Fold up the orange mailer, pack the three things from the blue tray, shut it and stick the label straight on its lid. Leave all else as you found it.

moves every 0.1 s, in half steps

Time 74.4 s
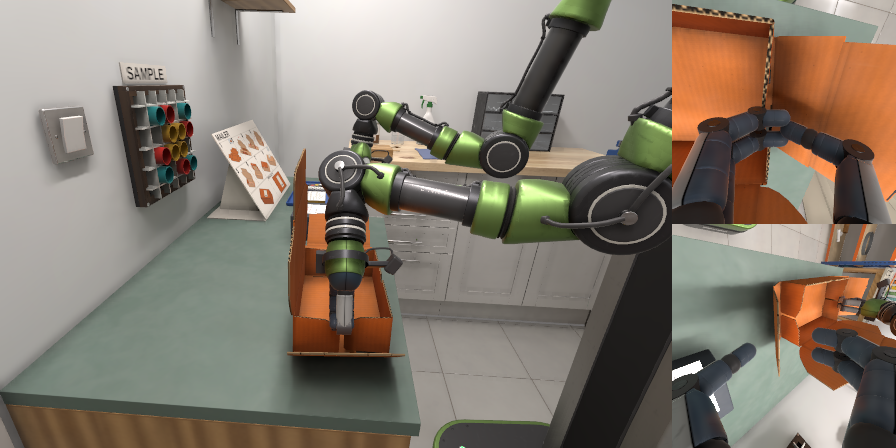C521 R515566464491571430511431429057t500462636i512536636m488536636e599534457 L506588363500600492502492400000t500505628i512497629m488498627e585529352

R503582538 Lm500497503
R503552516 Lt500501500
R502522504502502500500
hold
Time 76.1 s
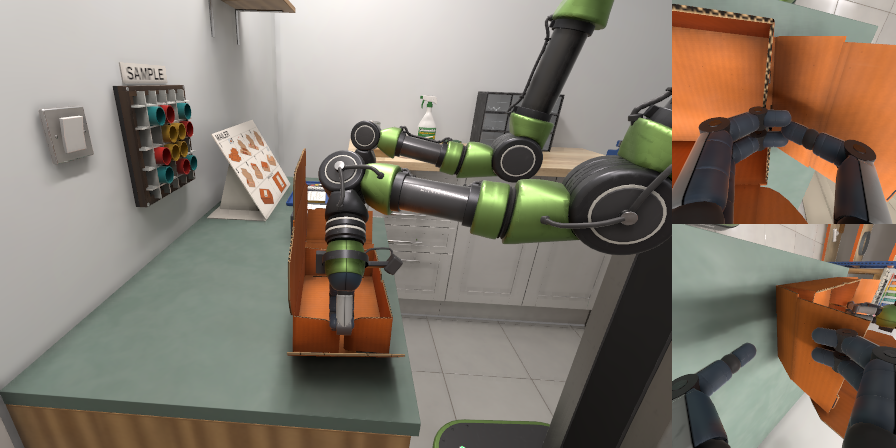C521 R514580445492568427511428432057t500462636i512536636m488536636e604535453 L506588363500600492502492400000t500506628i512498629m488498627e585529352

R502492392514502499500
R503496400524504500500
R502504416530504502500
R503510436532504502500
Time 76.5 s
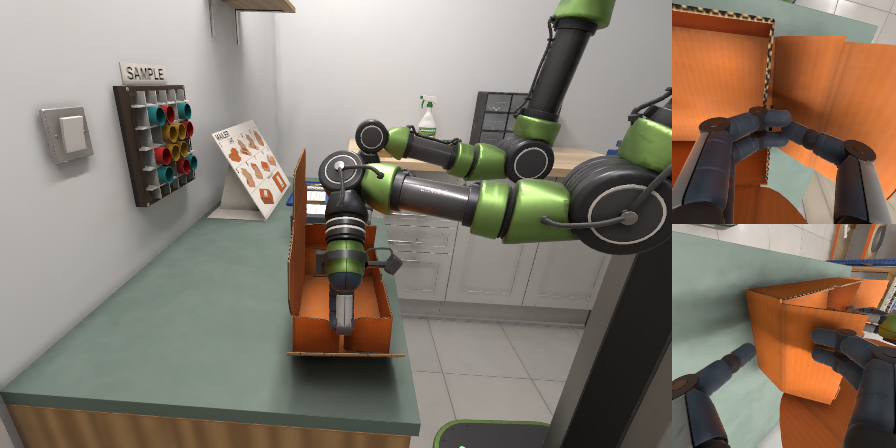C521 R514579430491575435510435424056t500462636i512534635m488536636e607536449 L506588363500600492502492400000t500506628i512498629m488498627e585529352

R503514454532504500500
R502518468532504500500i500504502
R500520478534506500500i500505502
R501524484534506502500i500506503
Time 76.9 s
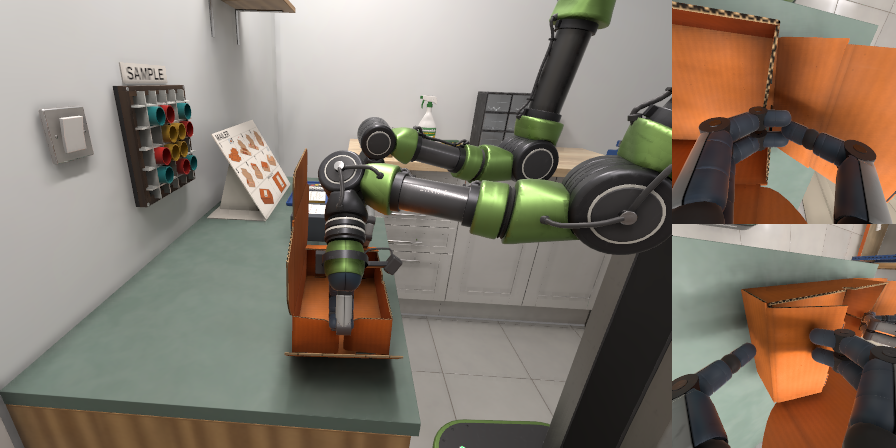C521 R514582424489585449509450414056t500462636i512534636m488536636e607536448 L505588363500600492502492400000t500506628i512498629m488498627e585529352

R505528484530504502500
R509530481522504504500i500504502
R509524483514502503500
hold
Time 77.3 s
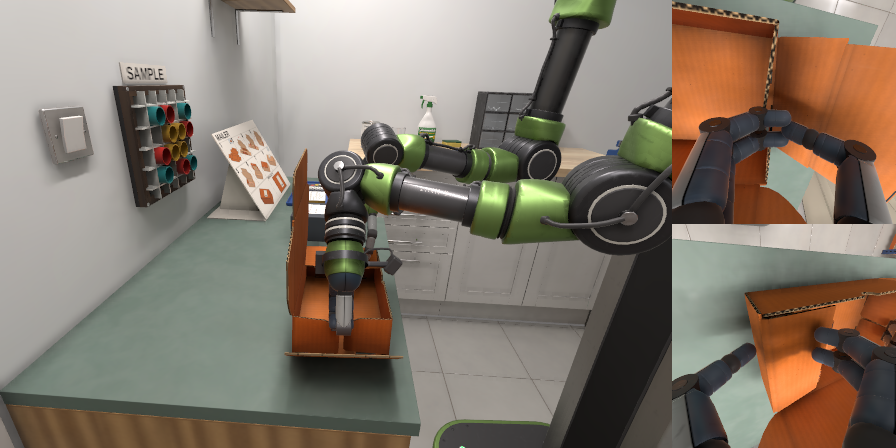C521 R515586422487591461507462408059t500462636i512539638m488536636e608536447 L505588362500600492502492400000t500506628i512498629m488498627e585529352

hold
Ri500499500
hold
Ri500498500
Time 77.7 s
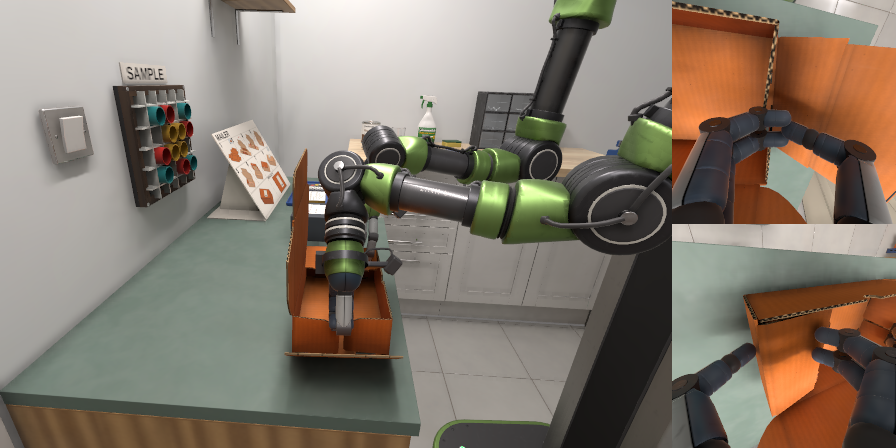C521 R515586422486592462507463407059t500462636i512539637m488536636e608536446 L505588362500600492502492400000t500506628i512498629m488498627e585529352

R500504500t500504494m500496494
R500512502500500502500t500505494m500495494
R500520504500500504500t500505495m500495495
R500528504500500506500t500500501m500495498
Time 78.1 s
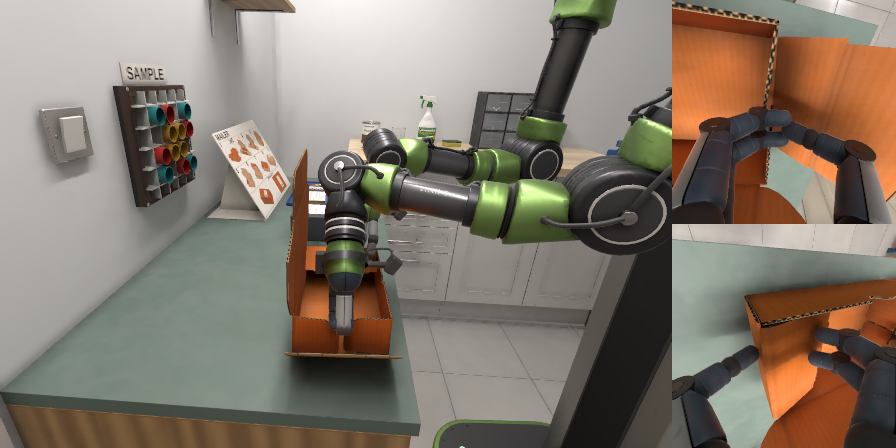C521 R515588422486591462508463408052t500466630i512539637m488531631e608536447 L505588362500600492502492400000t500506628i512498629m488498627e585529352

R500530504500500506500m500495500
R500530504503500508500m500495500
R500528506505500508500m500499500
R500524506509502507500t500505498i500495499m500498499
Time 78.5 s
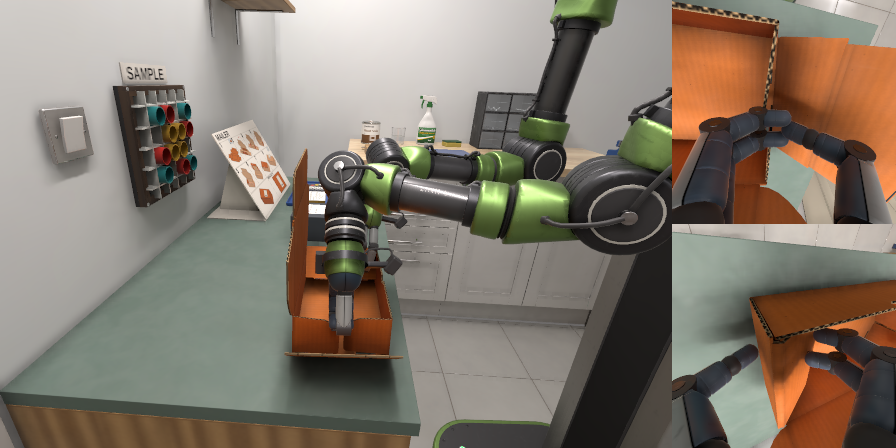C521 R515592423482591463509464407051t500465632i512538637m488528630e611536447 L505588362500600492502492400000t500506628i512498629m488498627e585529352

R498520506511502507500
R499514508513502507500
R498512506513502507500m500498500 Lm500496503
R499510508510502505500t500503497i500496496m500495500
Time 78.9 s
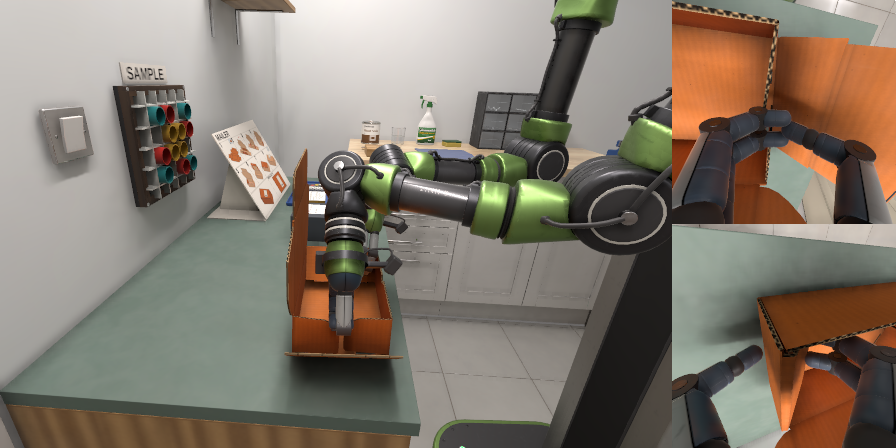C521 R515595424478592469509470405044t500470630i512534636m488528630e612536447 L505588362500600492502492400000t500506628i512498629m488498627e585529352

R499510508508504505500
R499510508508502503500t500503498i500496496m500495500
R499508508t500503499i500497497m500495499
R499506508506502502500t500503499i500497497m500495499
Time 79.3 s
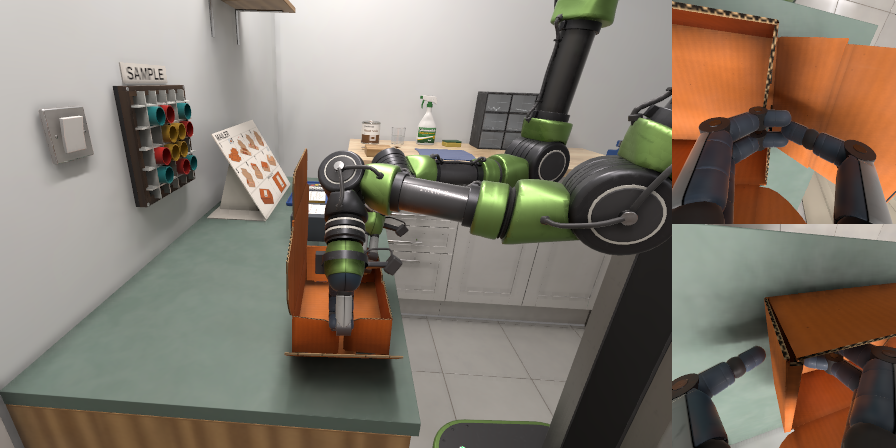C521 R515596425476593473509474404036t500474628i512529632m488525630e612536447 L505588362500600492502492400000t500506628i512498629m488498627e585529352

R501506508t500505499i500496497m500493499
R500504506t500505499i500496498m500493499
R500502506500500500500t500505499i500496499m500493499
Rt500505499i500496499m500492499
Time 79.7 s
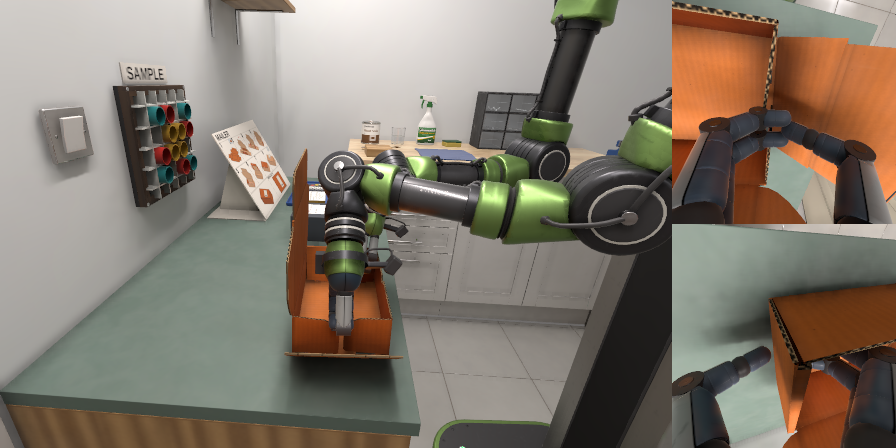C521 R515597426475593474508475403027t500479627i512525629m488521630e613536447 L505588362500600492502492400000t500506628i512498629m488498627e585529352

Rt500505499i500496499m500492498
Rt500505499i500495499m500491498
Rt500505499i500495499m500491498
Rt500505499i500495499m500490497
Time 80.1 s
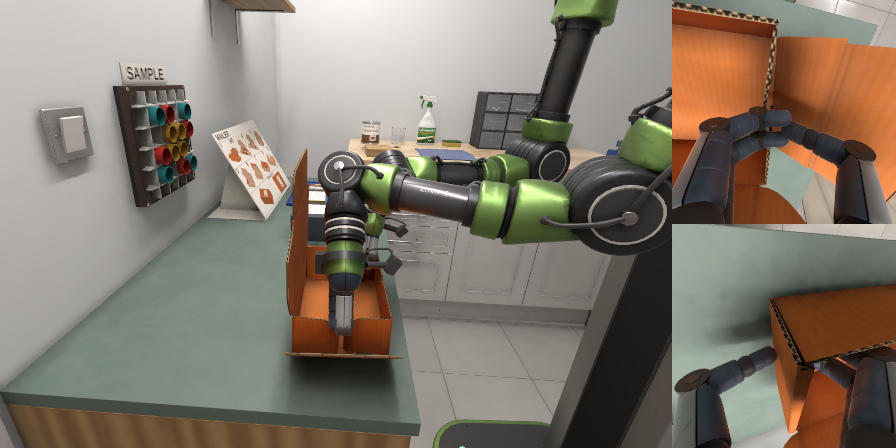C521 R515597426475593474508475404018t500484626i512521629m488518630e613536447 L505588362500600492502492400000t500506628i512498629m488498627e585529352

Rt500505499i500494499m500490497
Rt500505499i500494499m500490497
Rt500505498i500494499m500489497
Rt500506497i500495499m500489496
R500500500498500500500t500507496i500494498m500488495
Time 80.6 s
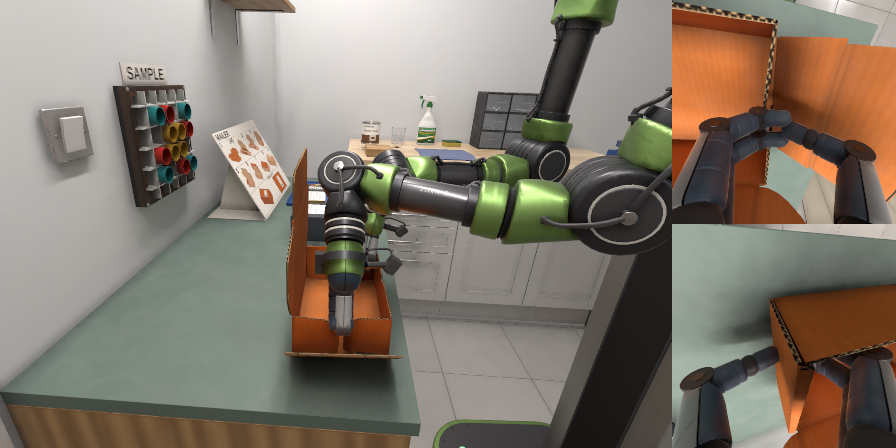C521 R515597426475593474508475404010t500488626i512516629m488514630e613536447 L505588362500600492502492400000t500506628i512498629m488498627e585529352

R500500502488500501500t500508496
R498498502478500500500i500494498m500488495
R498498502468500500500t500509496
R498496502464500499500i500493498m500487494
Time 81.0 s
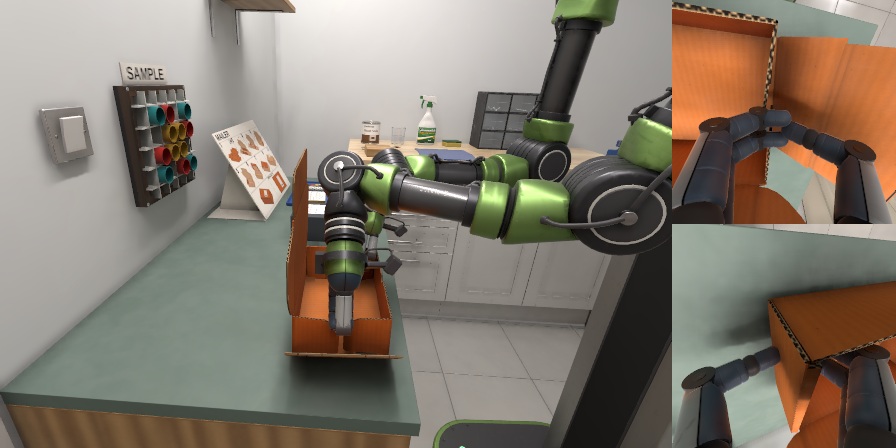C521 R515597426476591466509467406007t500489625i512514628m488512630e614536448 L505588362500600492502492400000t500506628i512498629m488498627e585529352

R500496500462500499500t500509495i500494497m500487493
R500496500462502501500t500509496i500494498m500487494
R500496498464502501500m500486492
R500496498472502500500
